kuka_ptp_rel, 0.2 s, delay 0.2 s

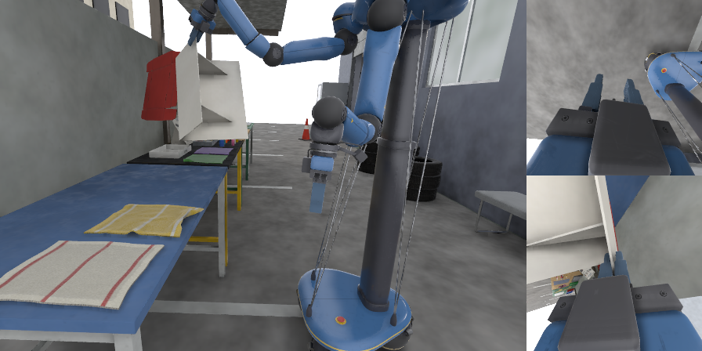R joints -17 71 66 -32 -107 -124, 770 -121 1462, 53 -36 -77, 76 60 25, 8. L joints 53 8 99 1 -101 -67, 336 553 986, 7 7 -99, -23 -97 -9, 40. Torso joints 841. Base. Camera 488 1200 1232, -3 -97 -26, -100 2 3

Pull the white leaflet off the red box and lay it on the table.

R: PTP_REL {A1 -0.09, A2 0.12, A3 -0.31, A4 -0.07, A5 0.06, A6 1.68}
R: GRIP(0.5)
L: PTP_REL {A1 0.03, A2 0.03, A3 -0.06, A4 0.01, A5 0.01, A6 -0.02}
